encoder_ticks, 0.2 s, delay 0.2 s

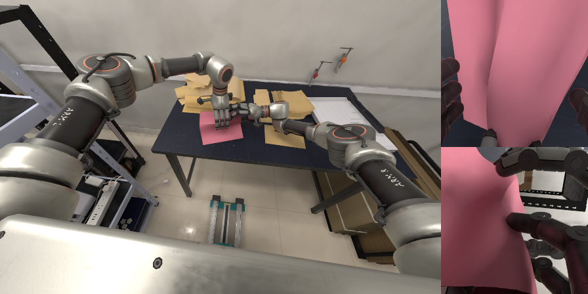R joints 74 12 -119 41 18 67 52, 691 35 845, -12 98 -16, -14 14 98, 26, tips 0 -2 140, 23 2 139, 0 41 147, -23 5 141. L joints 94 15 -104 60 -85 78 63, 672 87 844, 9 4 -100, 94 32 10, 102, tips 0 62 145, 23 -58 146, 0 -58 147, -23 -57 146. Torso joints 596. Camera 125 10 1319, 61 8 -79, 13 -99 0
2892,2187,699,2510,2255,2812,2636,26,0,-2,140,23,2,139,0,41,147,-23,5,141,3114,2218,867,2726,1076,2941,2764,102,0,62,145,23,-58,146,0,-58,147,-23,-57,146,596

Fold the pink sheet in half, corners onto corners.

2903,2197,704,2531,2250,2803,2643,10,0,5,136,23,-7,134,0,42,147,-23,-7,134,3118,2220,875,2717,1091,2956,2748,94,0,56,146,23,-53,147,0,-53,147,-23,-53,147,596
